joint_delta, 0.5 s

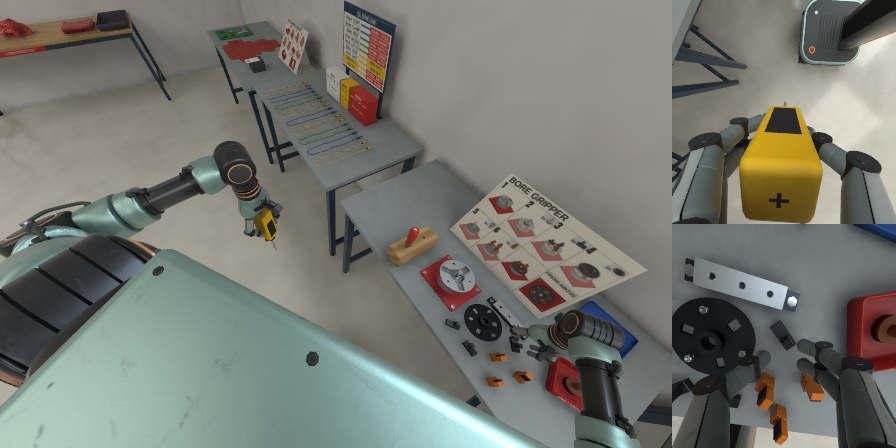R joints 2 30 82 25 -83 103, 428 -453 64, 3 -9 -100, -29 -95 7, 28, tips 0 -23 146, 12 23 147, -12 22 147. L joints -10 65 128 64 -96 34, 353 372 280, 0 0 -100, -100 0 0, 36, tips 0 26 145, 12 -27 147, -12 -27 146. Torso joints 930. Base. Camera 117 30 830, 50 24 -83, 43 -90 0

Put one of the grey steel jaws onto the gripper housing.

R495507496507509498501t500500500i500500500m500501500 L500502501501500501485t500475491i500521494m500521494
